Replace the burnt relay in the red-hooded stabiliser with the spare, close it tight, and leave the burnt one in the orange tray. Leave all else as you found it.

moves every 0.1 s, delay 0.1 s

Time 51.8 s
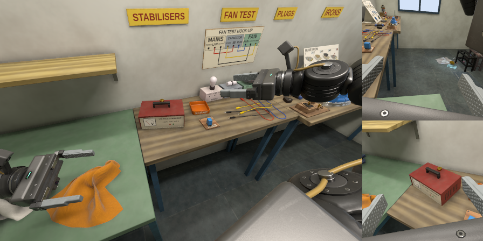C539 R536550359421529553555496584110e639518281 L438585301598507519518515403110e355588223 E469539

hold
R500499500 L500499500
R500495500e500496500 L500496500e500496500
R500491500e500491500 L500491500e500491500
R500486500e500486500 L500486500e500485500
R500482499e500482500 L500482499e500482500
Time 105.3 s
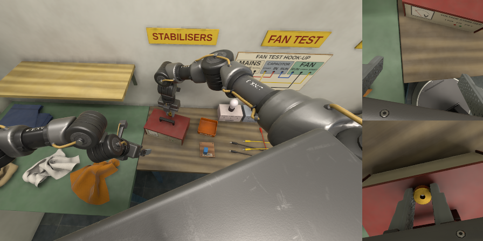C556 R483672375500600500599500488024e529573350 L450649314513591540595500468110e380579284 E478556

R499499500500441500500
R499499500500441500500
R499499500500441500500
R499499500500441500500
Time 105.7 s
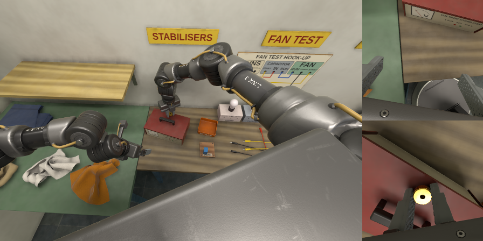C556 R483672375500600500578500562024e528568350 L450649315513591540595500468110e380579284 E478557

R499499500500442500500
R499499500500441500500e498495500
R500499500500442500500e502500500
R500500500500442501500e503503501
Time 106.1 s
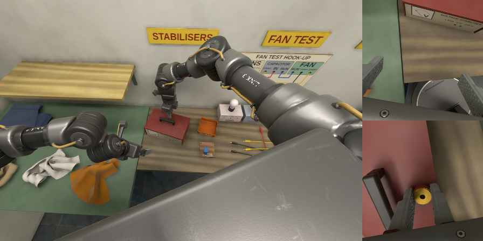C556 R483672375500600500510500599024e526565350 L450649314514591540595500468110e381579284 E478557

R500499500500454500500
R499498500500474500500
hold
hold
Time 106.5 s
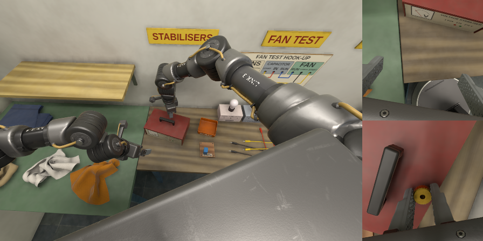C556 R483672375500600500468500595024e526565350 L450650315514591540595500468110e381579284 E478556

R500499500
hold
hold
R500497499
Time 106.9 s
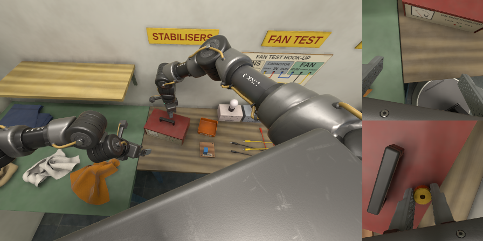C556 R483672375500600500469500595024e526565350 L450650314514591540595500468110e380579284 E478556

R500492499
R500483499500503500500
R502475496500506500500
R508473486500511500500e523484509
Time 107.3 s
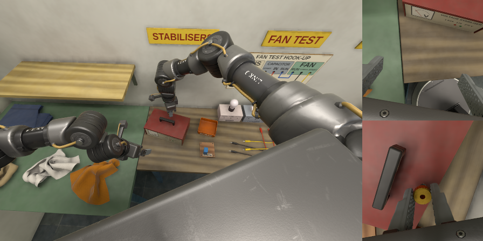C556 R483666374500600500472500596025e529560352 L450650314514591540595500468110e381579284 E478556

R515476474500515500500e532486510
R523486462499518500500
R527493454499519500500 L501500501
R529499449499519500500 L503500504e503497504
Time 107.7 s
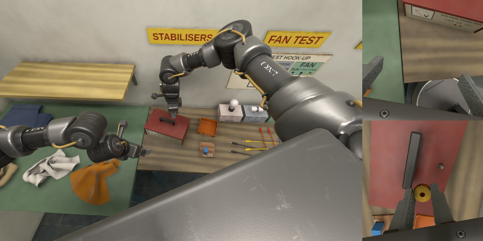C556 R491660361499600500494500600024e542557355 L450650315514591540595500468110e380580284 E478556

R529500447500520500500 L507500510e506493509
R530501447499520500500 L513501521e513489515
R529502448499519500500 L519501531e519492517
R527508453499519499500 L524502540e526496519
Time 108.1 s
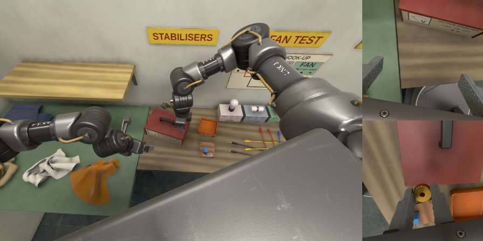C556 R502659341499600500521500598024e553560357 L455650322514591540595500468110e385576289 E478557

R525518458500519499500 L528501547
R519532466500520500500 L529502550
R515544473499520500500 L530503551
R512552478499519500500e504543489 L530507550e539507515
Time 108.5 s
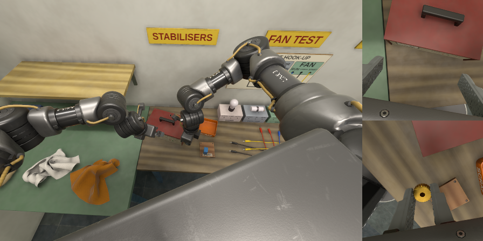C556 R510670327500600500546500589024e556572355 L466651341513591540595500468110e399576297 E478557

R511553481500518500500 L529509548
R509549484500516500500 L526512542
R507542487500513500500 L522511536
R504531492500508500500 L515510525
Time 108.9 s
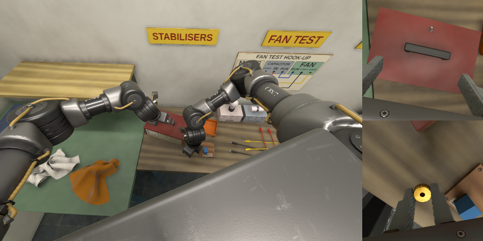C556 R514690320500600499564500577024e558587349 L476655358513591540595500468110e414578301 E478556

R502521496 L509506516
R500513499 L504503508
R499508499
hold
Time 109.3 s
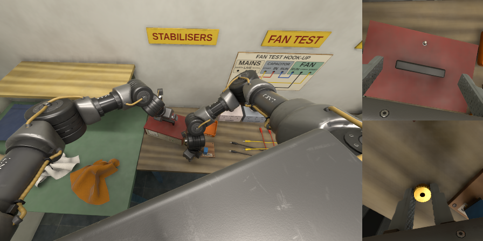C556 R515696320500600500567500575024e558592347 L479657363513591540595500468110e419579303 E478556

R499505500
R499505500500500501500
hold
hold
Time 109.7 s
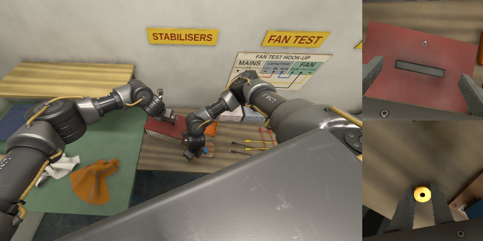C556 R515696320500600500567500575024e559592347 L479657362513591540595500468110e419579303 E478556

hold
hold
L499501501
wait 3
R499504500500500500513
hold
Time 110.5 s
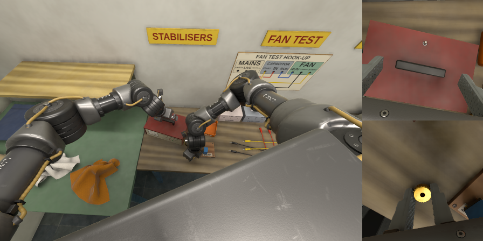C556 R514696320500600500567500575023e559592347 L478657363513591540595500468110e418579303 E478556

hold
hold
L500500501
R500495499 L500504501
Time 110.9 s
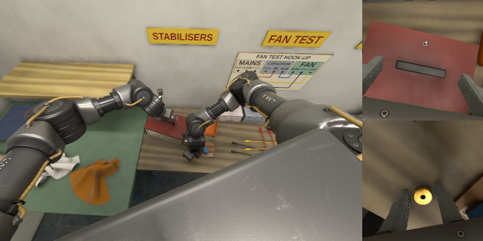C556 R514697319500600500567500575036e559592347 L478657362514591540595500468110e419579302 E478556

R500490499 L501509502
R501481501501502501500 L501517502500499500500
R502474503502505503500 L502523503
R504468505503509505500 L502525502
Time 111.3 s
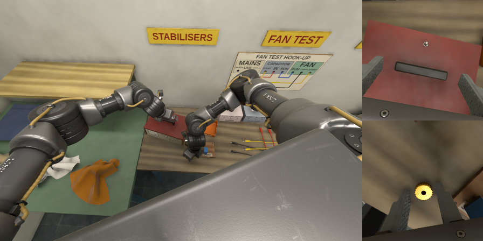C556 R515692320499600501568500573036e561589349 L479662363513591540595500468110e421582302 E478557

R506466506504513507500e523479507 L501522501
R510467508505515508500e529480505 L500515500
R513470511505516509500e535481502 L500510500
R517474514505516509500e543485498 L500505500
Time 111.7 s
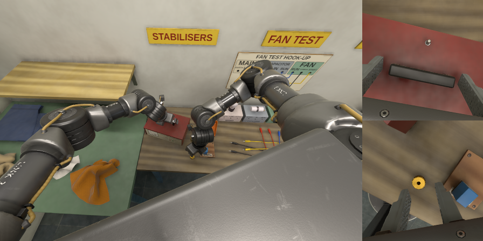C556 R517679322490599507579504561036e572581351 L479670364513591540595500469110e423586300 E478556

R521477517505516509500
R523481518504515508500
R522483517504514508500
R517487513504511506500
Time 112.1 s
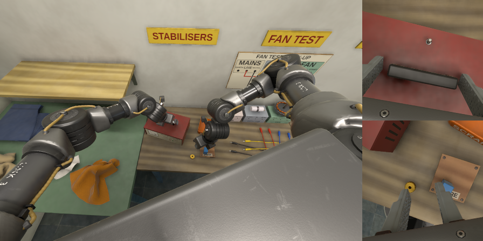C556 R525670329481597517590511543036e591576347 L479670364513591540595500469110e423586300 E478556

R511491508503507504500
R505496504501504502500
hold
hold
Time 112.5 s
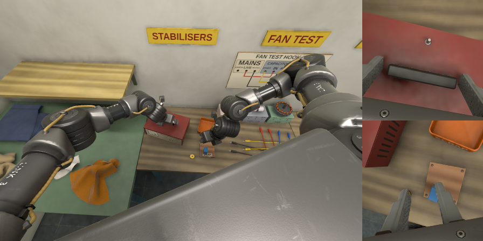C556 R529667332477595522593514535036e598574345 L479670364513591540595500469110e423586300 E478557

hold
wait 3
L500500499
hold
hold
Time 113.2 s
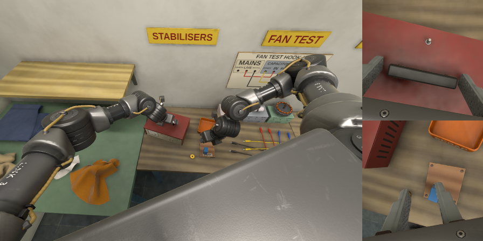C556 R529667332477595521593514535036e598574345 L479670364513591540595500469110e423586300 E478556

hold
L500500500500500500460
L500500500500500500460
L500500500500500499460
L500500499500500499460
L500500499500500500460
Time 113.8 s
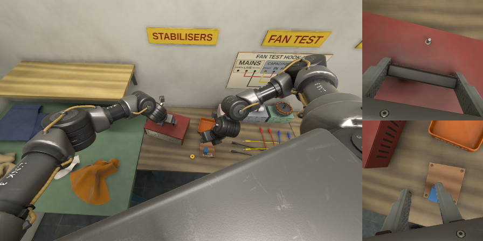C556 R529667332477595521593514535036e598574345 L479670364514591540595500469090e423586300 E478556

L500500500500500500490
L500498500500500500490
L500495500500500500490
L500487500
L500477500
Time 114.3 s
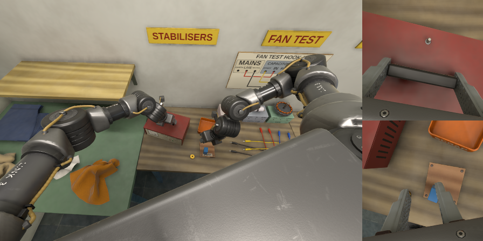C556 R529667332477595521593514535036e598574344 L479669363513591540595500469090e422585300 E478557

L500466500500501500500
L500457499
L499452498500500500500
L500451497
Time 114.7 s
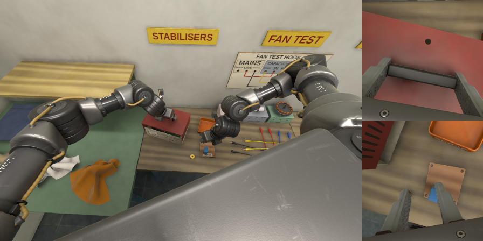C556 R529667332477595521593514535036e598574344 L479654363514591540595500468090e419577303 E478557

L499458488500499500500
L498469475500499500500
L496483460500498500500
L496493448500497499500e482491497
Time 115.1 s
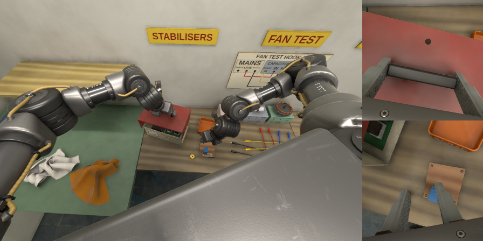C556 R529667332477595521593514535036e598574344 L478641355513591540595500470090e414571303 E478556

L495499441500496500500e486482500
L495501438500496500500e494470504
R499499501500501500500 L495503438499497500500e502466506
R495499503501503499500 L495505439499497500500e513466507
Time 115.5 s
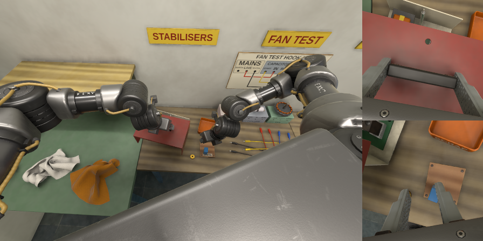C556 R529667332478595521593514534036e598574345 L477642332511590541597499475090e411562304 E478556

R489499506501506498500 L495511447499497500500e516482506
R482499510501510498500 L496520459499497500500e515505503
R475498515501515497500 L496531474e507525498
R470497518502518496500 L498541488e501536494
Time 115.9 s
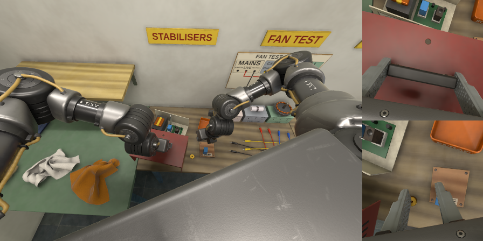C556 R523667336483595525597512522036e583574350 L475649316510591541598499479090e415562306 E478557

R468497519503520495500 L498546497e492546488
R467497519503521495500e426489512 L499546499
R467496518502521495500e428484506 L499540498
R468496518502521496500e433481501 L500531499
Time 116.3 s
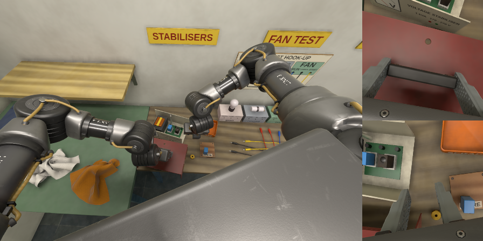C556 R511666343496595531600505496036e556570355 L475667314510591541598499479090e413578301 E478557

R468497518502520496500e437480497 L500520499
R465499520502517496500e443486493 L501511500
R463501521502513497500e455496491 L500505500
R464504519501509498500e466501491
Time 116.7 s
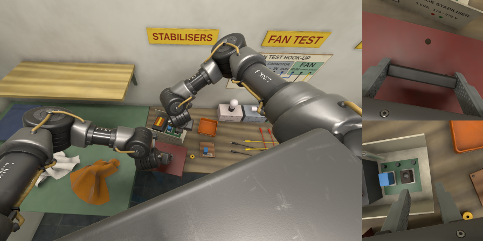C556 R497665351509594533596501472036e533564353 L475673315509591541598500479090e412583299 E478556

R470504516500505499500 L500500499500500500500
R478504512
R487503507
hold
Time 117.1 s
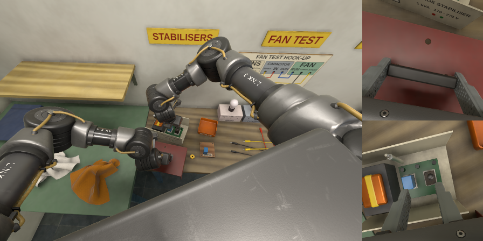C556 R488667356511594532595499468036e526566350 L475674315509591541598500479090e412583299 E478556

hold
R500499500
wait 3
L501501500500500500520
hold
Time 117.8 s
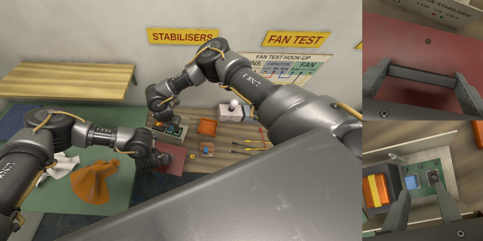C556 R487667356511594532595500468036e525566350 L475674315509591541598500479090e412583299 E478556

hold
hold
L500500500
hold
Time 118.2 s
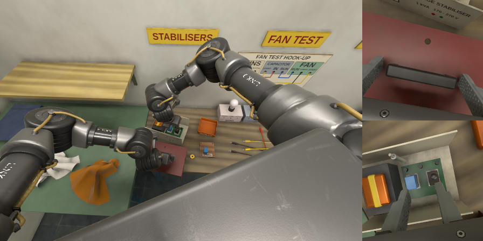C556 R487667356511594532595500468036e525566350 L475674315509591541598500479110e412584299 E478556

R501502500500500500497 L499497499
R503505501 L500492499
R508511502 L499485501500501500500
R512517504 L498479505501503500500
R514524504501500501500 L494478510503506500500
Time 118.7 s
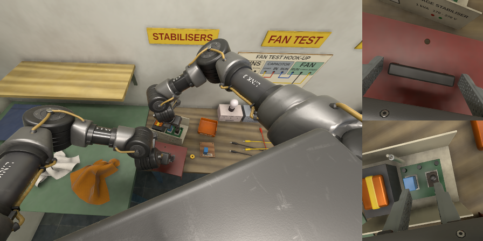C556 R489670357511594532595500468033e527568350 L475670315510591541598500478110e412580300 E478557

R512528504 L491482515506511500500
R507528502 L487486519507514501500
R503526501 L484489522509516501500
R501522500 L484491523509517501460
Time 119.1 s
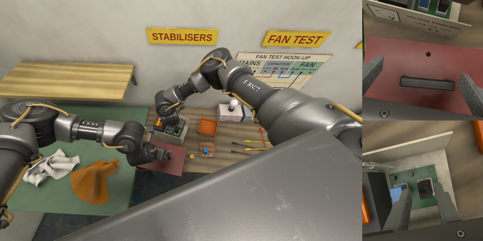C556 R493680358511594533595501468033e530576349 L471663321515587546593503464110e401574298 E478556

R500518500 L486493524509517501460
R500513500500500500500 L489493526509518501460
R500509500 L491495527510518500500
R500505500 L493497528510518500460
